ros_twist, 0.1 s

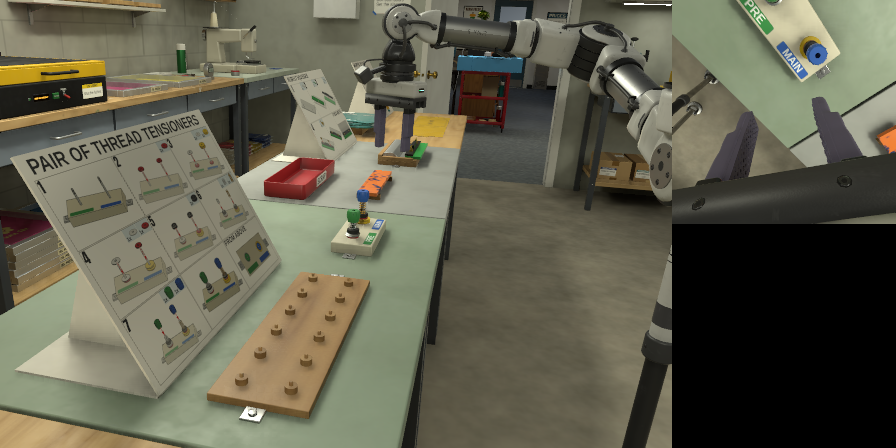R 591 -397 194, 1 -1 -100, 73 -68 1, 50. Camera 781 711 399, -7 -94 -32, -100 7 3

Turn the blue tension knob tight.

twist: {linear: {x: -0.043, y: 0.010, z: 0.035}, angular: {x: 0.00, y: 0.00, z: 0.00}}
gripper: {position: 0.050}
